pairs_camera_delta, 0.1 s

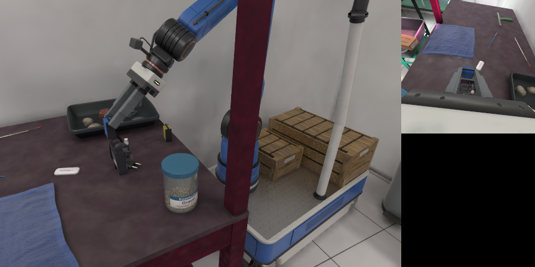R -237 -37 783, -63 78 2, -49 -42 76, 35. Camera 528, 1 -87 -49

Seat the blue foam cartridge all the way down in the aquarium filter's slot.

position x=-1 y=+1 z=+0 rotation rx=+0.0 ry=+0.3 rz=-0.2 grip=-3
